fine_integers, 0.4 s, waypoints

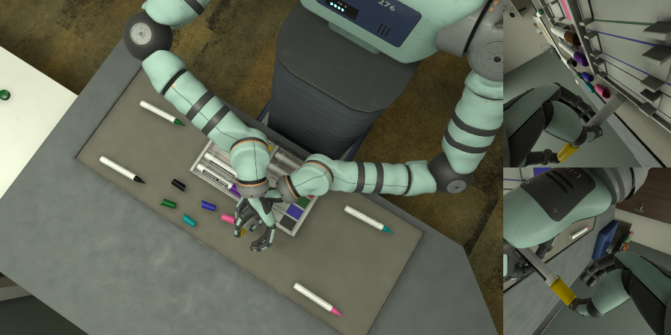R 543 39 960, 84 -7 -54, 1 99 -11, 30, tips 12 18 104, 18 60 105, 3 61 105. L 513 20 885, 92 12 -36, -9 99 10, 11, tips 13 -26 105, 17 -49 106, 4 -49 106. Base. Camera 560 63 1893, -16 -10 -98, -54 84 0
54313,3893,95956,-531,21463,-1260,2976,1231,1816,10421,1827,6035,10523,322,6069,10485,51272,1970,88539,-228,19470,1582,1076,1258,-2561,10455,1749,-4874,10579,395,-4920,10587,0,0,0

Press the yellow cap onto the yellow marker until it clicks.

53600,4150,94227,-527,21460,-1258,2970,1301,1833,10425,1821,5962,10525,325,6078,10481,51271,1961,88506,-220,19474,1590,0,1381,-3906,10060,1701,-3974,10266,347,-4489,10360,-8,-4,1
